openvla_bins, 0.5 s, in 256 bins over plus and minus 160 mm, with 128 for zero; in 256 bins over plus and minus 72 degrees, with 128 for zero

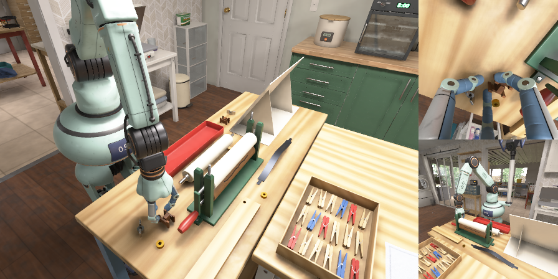R -143 203 676, -2 81 59, 82 35 -45, 25, tips 0 -18 145, 20 10 146, -20 9 146. Base. Camera 598, 2 -81 -58

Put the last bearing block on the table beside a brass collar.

128 133 131 127 127 128 71 128 120 129 136 132 130 120 132 130 128 128 128
